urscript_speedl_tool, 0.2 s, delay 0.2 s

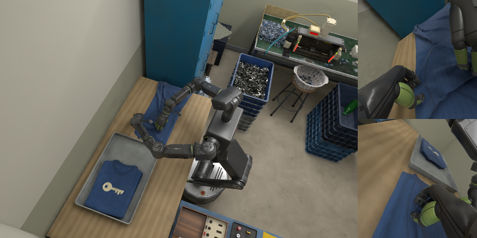R 24 1663 966, -1 100 0, -55 0 -83, 23, tips 15 30 124, 21 69 125, 4 68 125, -13 64 122, -28 66 109. L -149 1667 1001, 0 100 0, -3 0 -100, 24, tips 15 -27 124, 21 -66 125, 4 -67 125, -13 -67 122, -28 -69 109. Base. Camera 2490, 8 84 53, 100 -9 0

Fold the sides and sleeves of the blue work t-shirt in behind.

speedl(in_tool([0.000, 0.000, 0.000, 0.00, 0.00, 0.00]), a=5) # right
rq_move(241) # right
set_thumb([0.000, 0.000, 0.000]) # right
set_index([0.000, 0.000, 0.000]) # right
set_middle([0.000, 0.000, 0.000]) # right
set_ring([0.000, -0.005, -0.001]) # right
set_little([0.000, 0.000, 0.000]) # right
speedl(in_tool([0.000, 0.000, 0.000, 0.00, 0.00, 0.00]), a=5) # left
rq_move(192) # left
set_thumb([0.000, 0.000, 0.000]) # left
set_index([0.000, 0.000, 0.000]) # left
set_middle([0.000, 0.000, 0.000]) # left
set_ring([0.000, 0.000, 0.000]) # left
set_little([0.000, 0.000, 0.000]) # left
set_base([0.000, 0.000, 0.00])
